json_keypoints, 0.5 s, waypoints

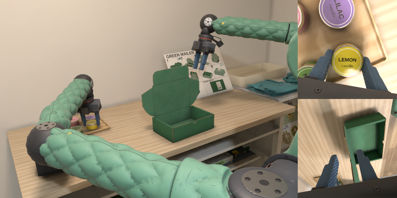R 850 -257 255, -4 34 -94, -100 -2 3, 35. L 1023 246 37, 16 -12 -98, -61 -79 0, 54. Base. Camera -189 614 566, 82 -46 -33, -51 -86 -5
{"right": {"points": [854.3, -297.2, 367.4, 877.6, -256.1, 253.7, 822.4, -257.4, 255.4]}, "left": {"points": [1003.5, 261.3, 154.2, 1000.2, 217.0, 36.7, 1045.6, 275.7, 36.7]}, "base": [0.0, 0.0, 0.000]}

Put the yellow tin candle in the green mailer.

{"right": {"points": [853.3, -297.6, 368.1, 876.6, -256.4, 254.4, 821.4, -257.7, 256.0]}, "left": {"points": [914.9, 222.2, 222.2, 918.7, 179.4, 105.0, 954.0, 238.5, 104.7]}, "base": [0.1, 0.0, 0.000]}
